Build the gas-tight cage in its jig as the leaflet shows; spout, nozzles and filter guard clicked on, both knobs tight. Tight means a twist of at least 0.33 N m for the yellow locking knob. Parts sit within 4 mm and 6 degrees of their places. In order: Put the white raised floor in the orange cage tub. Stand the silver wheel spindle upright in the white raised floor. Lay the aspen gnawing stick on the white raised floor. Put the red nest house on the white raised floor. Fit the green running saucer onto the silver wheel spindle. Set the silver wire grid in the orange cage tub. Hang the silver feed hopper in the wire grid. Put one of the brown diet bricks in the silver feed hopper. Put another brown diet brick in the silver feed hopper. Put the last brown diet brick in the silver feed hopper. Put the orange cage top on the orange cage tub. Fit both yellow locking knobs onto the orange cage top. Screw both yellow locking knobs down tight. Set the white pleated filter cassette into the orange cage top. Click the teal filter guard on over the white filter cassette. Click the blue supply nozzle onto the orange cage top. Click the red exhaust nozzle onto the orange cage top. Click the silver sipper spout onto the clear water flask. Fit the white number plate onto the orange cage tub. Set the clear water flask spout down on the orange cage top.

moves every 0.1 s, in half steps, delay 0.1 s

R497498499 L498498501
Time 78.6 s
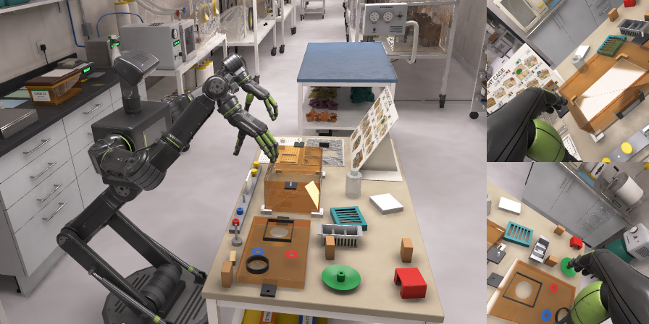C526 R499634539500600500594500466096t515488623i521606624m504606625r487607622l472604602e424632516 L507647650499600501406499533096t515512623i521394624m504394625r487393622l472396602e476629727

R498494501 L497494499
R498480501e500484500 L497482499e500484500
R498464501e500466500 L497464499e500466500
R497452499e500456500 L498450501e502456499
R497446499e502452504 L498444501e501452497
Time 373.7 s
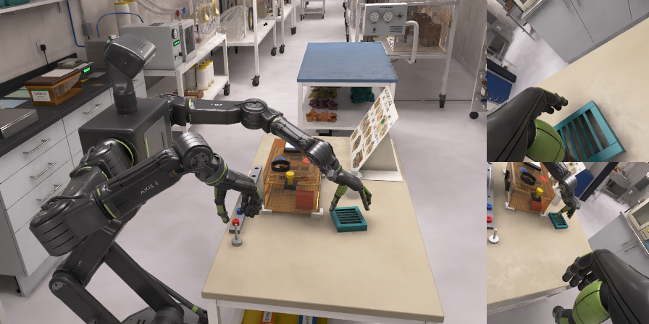C526 R485638466500600500579500561038t515520624i521574625m504573625r488574622l472576609e401617429 L576697559499600501400499497096t515511623i521396625m504395625r488394622l472396603e501630613

hold
hold
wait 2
L498498505
hold
hold
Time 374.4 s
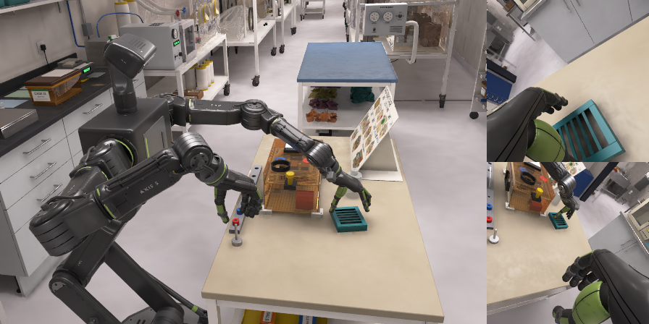C526 R485638466500600500579500561038t515520624i521574625m504573625r488574622l472576609e401617429 L576698559499600501400499497096t515511623i521396625m504395625r488394622l472396603e501631613

L499498503
hold
L498500501
L498516501
L497534503
L497540503
L499532503
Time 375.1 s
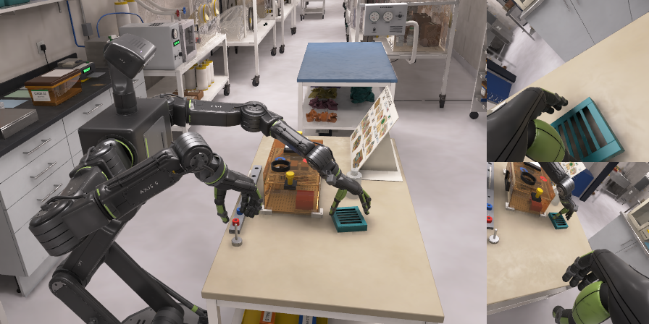C526 R485638466500600500579500561038t515520624i521574625m504573625r488574622l472576609e401617429 L576702559499600501400499497096t515511623i521396625m504395625r488394622l472396603e500633613

L499516503
hold
hold
Lt500491501i500505501m500506500r500505500l500504502
Lt500485501i500512501m500512500r500511500l500509504
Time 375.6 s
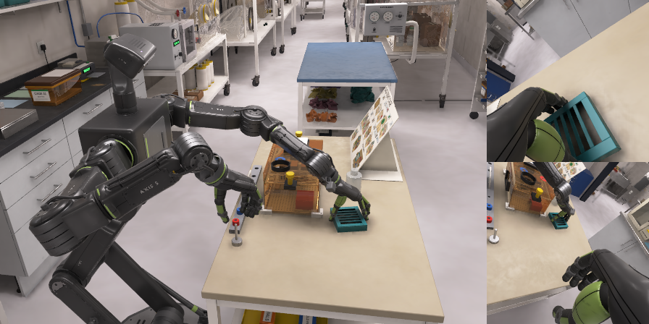C526 R485638466500600500579500561038t515520624i521574625m504573625r488574622l472576609e401617429 L576706559499600501400499497096t515511623i521396625m504395625r488394622l472396603e500636612

Lt500490501i500506501m500512500r500511500
Lt500496501i500499500m499500500r500504500l500502501
Lt499478503i500505502m500504501
Lt499458500i499517503m500509500r500504501
Lt501444495i499528504m501515500r500507501
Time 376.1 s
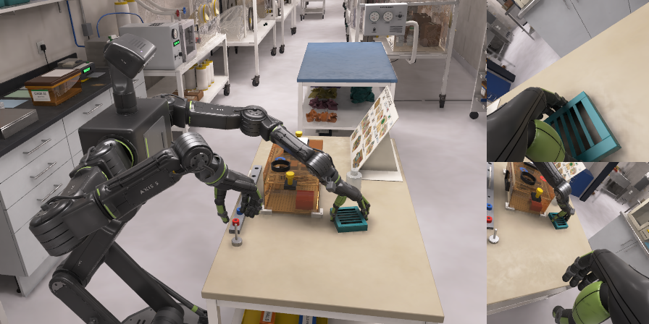C526 R485638466500600500579500561038t515520624i521574625m504573625r488574622l472576609e401617429 L576706559499600501400499497093t516506624i521397625m504399625r487400621l472402606e500636612

Lm500516500r501508501
Li500528504m500517500l500501501
Li500529504
Lm501517500
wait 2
L498482501e501486497
L498458501e503472503
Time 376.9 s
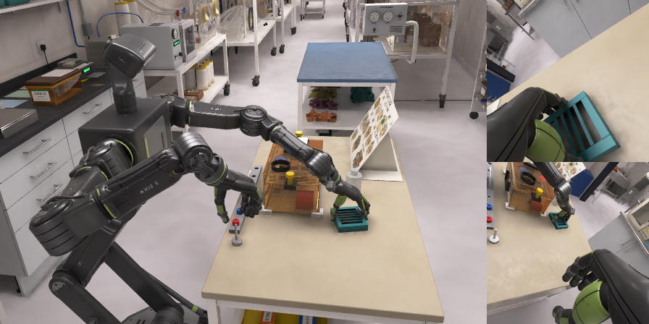C526 R485638466500600500579500561038t515520624i521574625m504573625r488574622l472576609e401617429 L576706559499600501400499497091t516504625i521397625m504399625r488399621l472403606e500636612

L499422503t500448494r500509501e505458511
L498394505e505446515
L495374509e502434519
L489374516
L481378537500502500500
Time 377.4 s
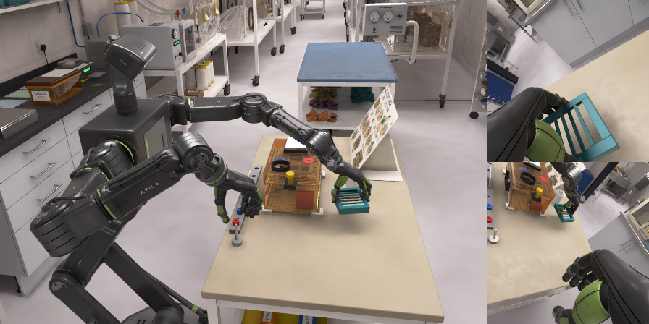C526 R485638466500600500579500561038t515520624i521574625m504573625r488574622l472576609e401617429 L575681560500600501400500497091t515504624i522398625m504399625r487399621l472403606e501620618

L470394560500506500500
L460410581500508500500e477452596
L450428594501510502500e468462604
L446444605501512502500e457474611
L443456608499512503500
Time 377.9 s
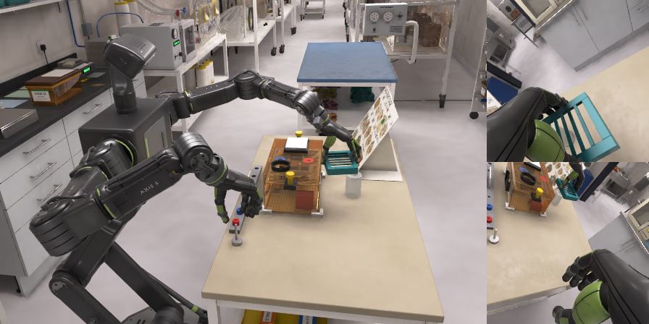C526 R485638466500600500579500561038t515520624i521574625m504573625r488574622l472576609e401617429 L567658576500600501400500502091t515504624i522398625m504399625r487399621l472403606e496609638

L440468612499512503500
L439480615500512500500
L440490616500512500500
L440498616501512502500
L440512612501512502500e414526582
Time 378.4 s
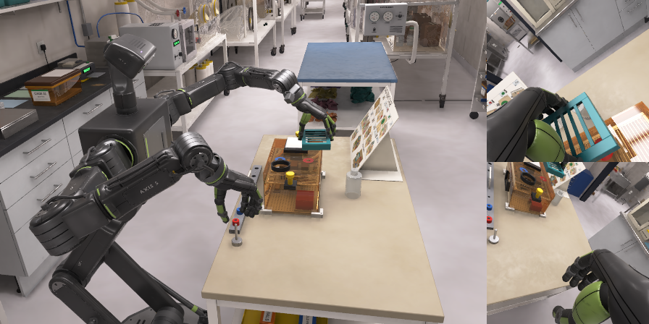C526 R485638466500600500579500561038t515520624i521574625m504573625r488574622l472576609e401617429 L552651605500600500401500514091t515504624i522398625m504399625r487399621l472403606e479610668

L445526603501510502500e412528572
L460534573501508502500
L479532540
L491520515
hold
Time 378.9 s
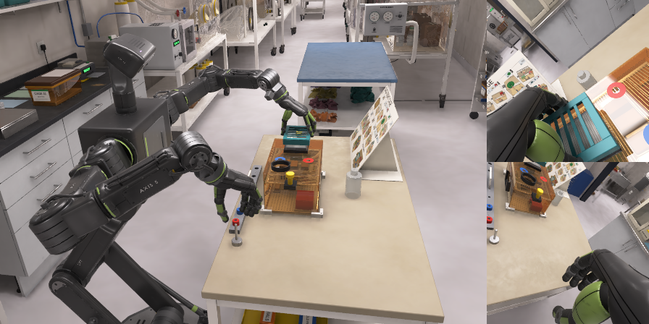C526 R485638467500600500579500561038t515520624i521574625m504573625r488574622l472576609e401617429 L540657628500600501402499522091t515504624i522398625m504399625r487399621l472403606e461617684

Lt500448494i498529503r501510502
hold
L496496502
Lr501509501
hold
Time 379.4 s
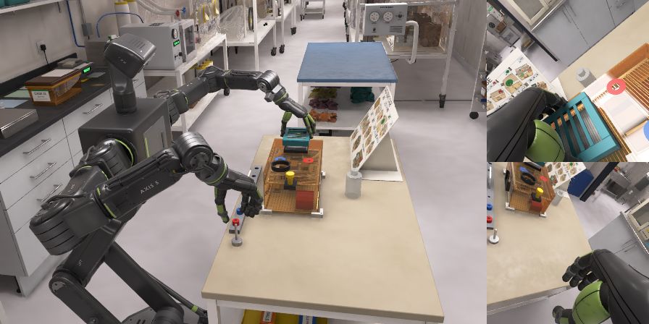C526 R485638467500600500579500561038t515520624i521574625m504573625r488574622l472576609e401617429 L540658628499600501402499522091t515504624i520398625m504399625r487399622l472403606e460618684

L497498499
hold
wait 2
L497506499496500500500
L499514498493500499500
L500514500
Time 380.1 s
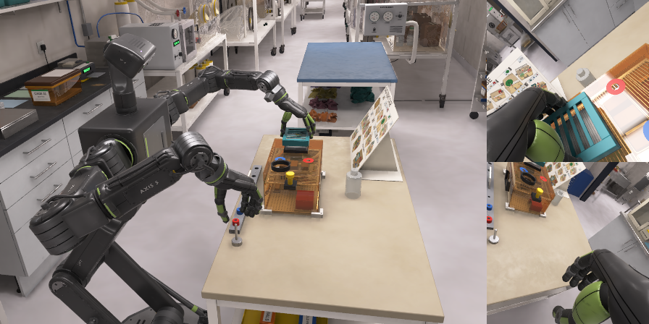C526 R485638467500600500579500561038t515520624i521574625m504573625r488574622l472576609e401617429 L539660628499600499402499522091t515504624i520398625m504399625r488399622l472403606e459618684

L498512501498500501500
L498514501
L498516501
L498516501
L496516500
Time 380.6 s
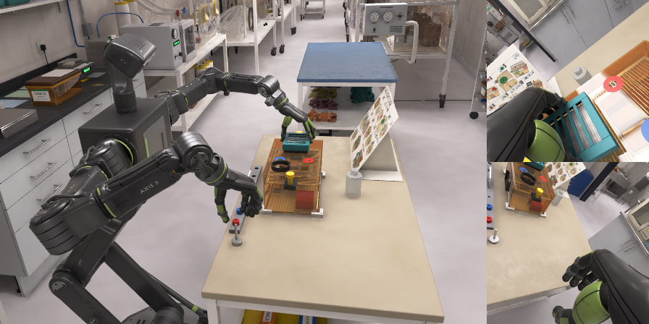C526 R485638467500600500579500561038t515520624i521574625m504573625r488574622l472576609e401617429 L540664628499600497402499522091t515504624i520398625m504399625r488399622l472403606e459619684

L496512502
L496506502
L496504502501500502500
hold
hold
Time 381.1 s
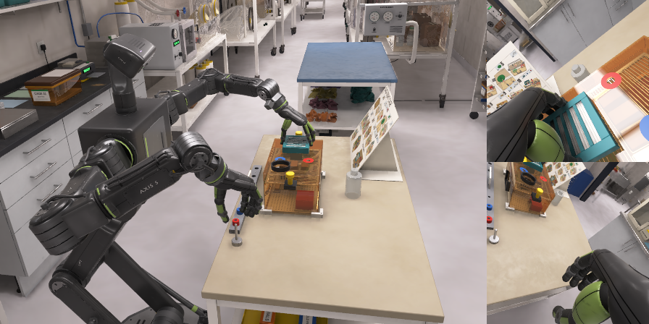C526 R485638466500600500579500561038t515520624i521574625m504573625r488574622l472576609e401617429 L539666628499600497402499522091t515504624i520398625m504399625r488399622l472403606e459620685

L495510502
L493514503502500504500
L491520504t500449495
L489526505502500505500
L487530506501500508500
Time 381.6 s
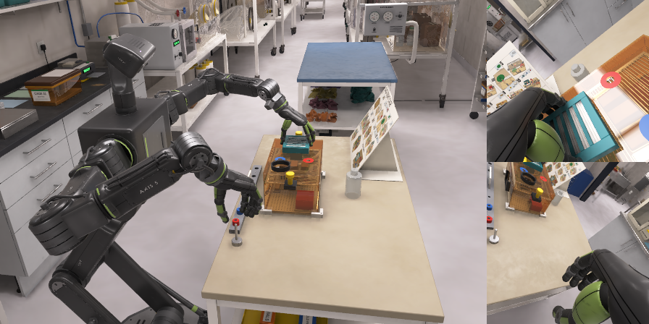C526 R485638466500600500579500561038t515520624i521574625m504573625r488574622l472576609e401617429 L539666628499600498402499522091t514504624i520398625m504399625r488399621l472403606e459620685

L487534506t504447493i500528504m500517500r500508501
L488536508501500508500
L487532506
L493520503501500506500
L498508501499500503500
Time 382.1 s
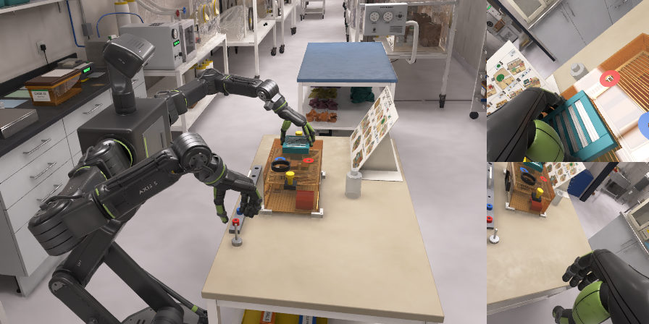C526 R484638466500600500579500561038t515520624i521574625m504573625r488574622l472576609e401617429 L539667628499600498402499522090t515501624i521395624m504397625r487396621l472403606e459620685

L502498499498500501500
L505488498497500499500
L504488498
Li499527504m501516500r501507501
hold
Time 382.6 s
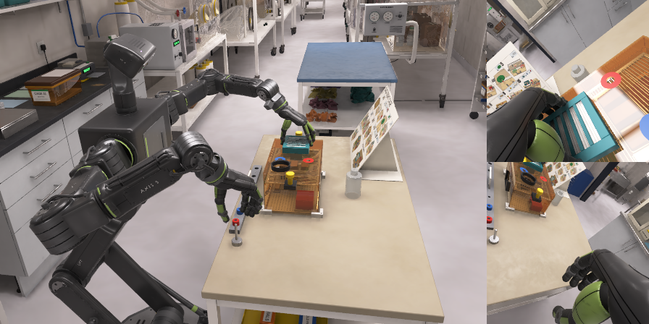C526 R485638467500600500579500561038t515520624i521574625m504573625r488574622l472576609e401617429 L539666628500600497403500522090t515503624i521397625m504399625r487399621l472403606e459620685

L501488497
Lt501459498i500519503m500511500r500505501
Lt500486501i500506501m500504500r500502500
Lt500501500i500499500m500499500r500499500l500499500
Lt500503500i500497499m500497500r500497500l500497499
Lt500504500m500495500r500494500l500496498
Lm500496500r500496500
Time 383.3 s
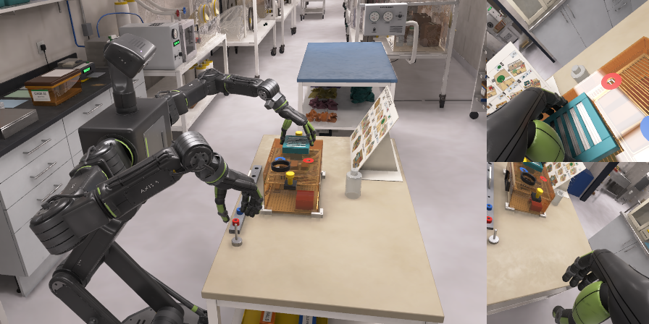C526 R485638467500600500579500561038t515520624i521574625m504573625r488574622l472576609e401617429 L540666627500600497402500522096t515508624i521396625m504398625r487397621l472403606e459620685

Li500499500m500499500
hold
R498498501 L498496501
L498484501
L498468501
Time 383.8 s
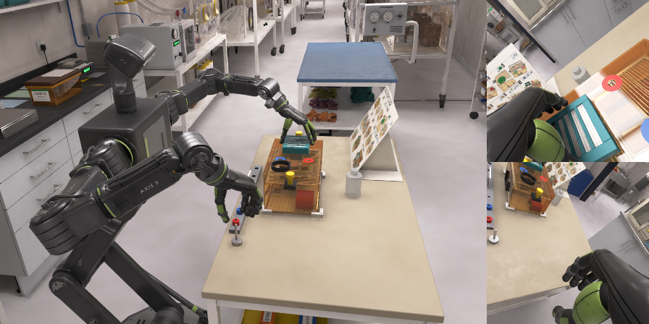C526 R485638467500600500579500561038t515520624i521574625m504573625r488574622l472576609e401617429 L540665627500600497402500522096t515510624i521396625m504395625r487393621l472399604e459620685

L497442499t500502500i500499500l500498499
L494424496500504500500t500503499i500498499m500499500r500499500l500497498
L479428483502520499500l500497498
L461444467502536499500e496482500
L445470450502552499500r500501500
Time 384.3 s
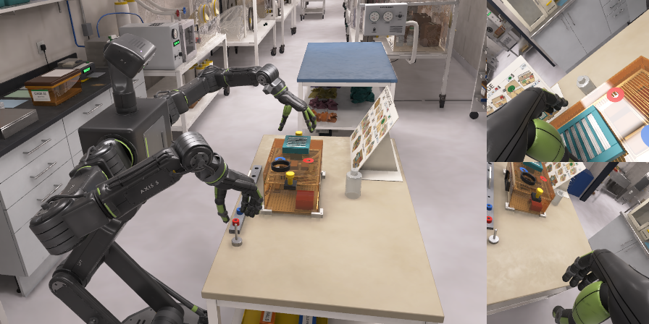C526 R485638467500600500579500561038t515520624i521574625m504573625r488574622l472576609e401617429 L538651626500600497404501528096t515512623i521397625m504394625r487393621l472398604e460617684

L434492440501564497500
L429510435500570500500
L429520435500570500500
L428530436500570500500
L428534436500570500500
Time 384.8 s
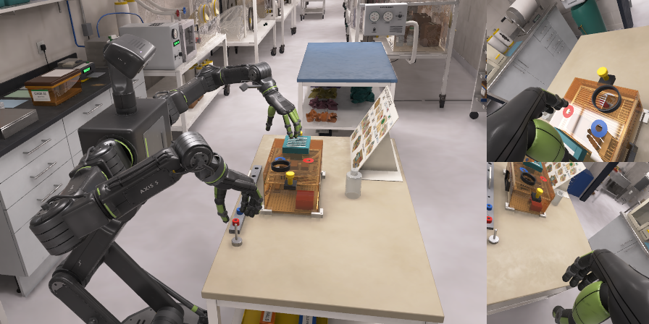C526 R485638467500600500579500561038t515520624i521574625m504573625r488574622l472576609e401617429 L522649610500600498435501576096t515513623i521398625m504394625r487394621l472399604e459617685

L429540435500570500500
L429544433500570500500e533500481
L429550435500570500500e540502476
L430554437500570500500e549508467
L428564438501570502500e557510457
